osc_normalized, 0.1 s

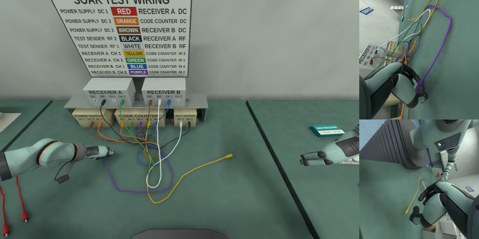R 331 -353 199, 32 12 -94, -34 94 0, 8, tips 14 25 90, 15 54 91, 5 36 63. L 437 313 16, 32 13 -94, -36 93 0, 2, tips 15 -27 90, 16 -48 91, 6 -36 57. Base. Head 0 39. Camera 150 0 555, 68 0 -73, 0 -100 0

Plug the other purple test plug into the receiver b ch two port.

[0.000, 0.000, 0.000, 0.000, 0.000, 0.000, 0.80, 0.000, 0.000, 0.000, 0.000, 0.000, 0.000, 0.000, 0.000, 0.000, -0.005, -0.006, 0.011, 0.000, 0.000, 0.000, 1.00, 0.002, -0.011, -0.002, 0.001, 0.013, -0.006, 0.000, 0.000, 0.000, 0.000, 0.000, 0.000, 0.000, 0.000]
